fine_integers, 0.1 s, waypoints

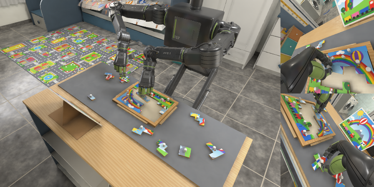R 387 -230 60, 0 1 -100, 86 52 0, 22, tips 15 28 125, 24 65 125, 6 65 126, -10 40 66, -22 39 60. L 480 -4 78, 0 0 -100, -90 -44 0, 5, tips 15 -35 124, 24 -53 126, 7 -56 125, -10 -41 64, -22 -39 58. Base. Camera 1093 454 732, -60 -47 -65, -63 78 3
38690,-22977,5987,-15408,-27295,-85,2244,1535,2780,12482,2365,6540,12542,605,6508,12559,-967,4040,6582,-2171,3915,5953,48000,-350,7806,26657,-16528,3,502,1500,-3484,12432,2435,-5346,12566,655,-5627,12532,-955,-4087,6376,-2165,-3892,5755,0,0,0

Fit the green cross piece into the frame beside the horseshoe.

38722,-22927,6059,-15432,-27298,-76,2382,1547,2797,12483,2363,6546,12540,604,6597,12563,-970,4047,6536,-2155,3917,5960,47718,-3136,7394,27661,-14894,164,128,1532,-3667,12420,2366,-5125,12530,647,-5569,12545,-957,-4095,6367,-2147,-3892,5799,-16,-33,-2
